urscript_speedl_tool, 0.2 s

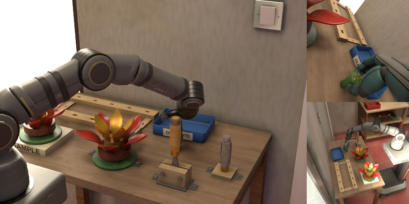R 64 742 1304, 0 100 0, -20 0 98, 27, tips 13 20 104, 17 59 105, 4 60 105. Base. Camera 1592, -1 43 90, 100 1 0

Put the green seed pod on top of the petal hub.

speedl(in_tool([0.000, 0.001, -0.099, 0.00, 0.00, 0.00]), a=5)
rq_move(216)
set_thumb([0.000, 0.000, 0.000])
set_index([0.000, 0.000, 0.000])
set_middle([0.000, 0.000, 0.000])
set_base([0.000, 0.000, 0.00])
